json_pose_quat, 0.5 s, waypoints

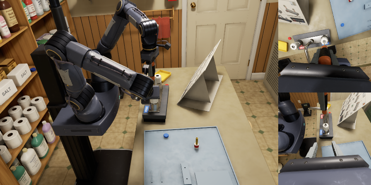R 391 -250 284, -1 71 -71, 100 1 0, 48. L 399 -60 298, 0 0 -100, -33 -94 0, 29. Base. Camera 488 -1055 867, -13 81 -57, 99 10 -10
{"right": {"position": [0.391, -0.250, 0.284], "rotation": [0.272, -0.652, -0.655, -0.268], "gripper": 0.048}, "left": {"position": [0.399, -0.060, 0.298], "rotation": [0.001, -0.986, 0.167, -0.002], "gripper": 0.029}, "base": [0.000, 0.000, 0.000]}

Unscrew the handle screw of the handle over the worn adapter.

{"right": {"position": [0.390, -0.250, 0.283], "rotation": [0.269, -0.653, -0.655, -0.268]}, "left": {"position": [0.399, -0.060, 0.290], "rotation": [0.000, -0.973, 0.233, -0.001], "gripper": 0.000}, "base": [0.000, -0.001, 0.000]}
